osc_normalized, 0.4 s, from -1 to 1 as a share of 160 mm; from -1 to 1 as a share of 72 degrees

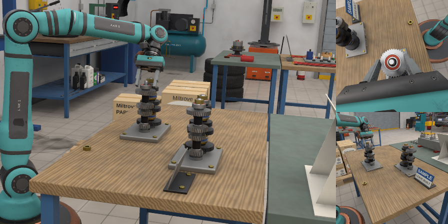R 510 219 219, 0 -58 -82, -100 1 0, 63. Base. Camera 983 -1557 536, -20 95 -23, 97 22 5

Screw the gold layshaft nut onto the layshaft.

[-0.018, 0.016, 0.088, 0.050, -0.002, 0.014, -0.15, 0.000, 0.000, 0.000]
